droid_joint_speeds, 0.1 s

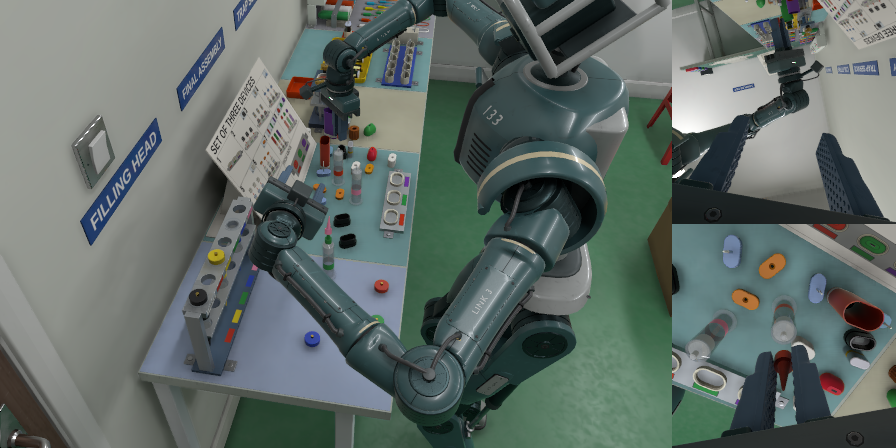R joints 102 61 -116 107 -89 74 4, 430 -304 158, -1 0 -100, 64 -77 -1, 14. L joints 54 61 -54 107 145 -55 82, 431 113 335, -1 -98 -19, 89 -10 44, 54. Torso joints 451. Base. Camera 244 899 991, 12 -72 -69, -99 -16 0

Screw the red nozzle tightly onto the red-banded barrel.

[0.00, 0.00, 0.00, 0.00, 0.00, 0.00, 0.00, 0.92, -0.80, -0.01, 0.57, 0.28, 0.31, 0.20, 1.00, 0.50, 0.001, 0.000, 0.000, 0.00]
